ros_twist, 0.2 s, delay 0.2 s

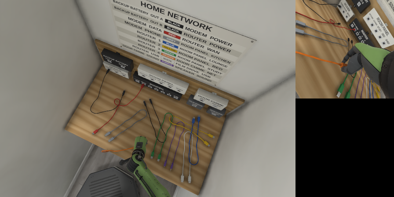R 302 -399 871, -5 -19 -98, 95 -30 1, 2, tips 12 35 124, 19 59 126, 7 45 63, -10 44 55. Base. Camera 189 -407 2063, 30 -8 -95, -28 -96 -1

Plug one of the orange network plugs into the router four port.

twist: {linear: {x: -0.003, y: 0.004, z: -0.116}, angular: {x: -0.04, y: -0.15, z: 0.26}}
gripper: {position: 0.000}
thumb: {thumb_x: 0.007, thumb_y: 0.001, thumb_z: -0.003}
index: {index_x: 0.000, index_y: 0.000, index_z: 0.000}
middle: {middle_x: 0.000, middle_y: 0.000, middle_z: 0.000}
ring: {ring_x: 0.000, ring_y: 0.000, ring_z: 0.000}
cmd_vel: {linear: {x: 0.000, y: 0.000}, angular: {z: 0.00}}
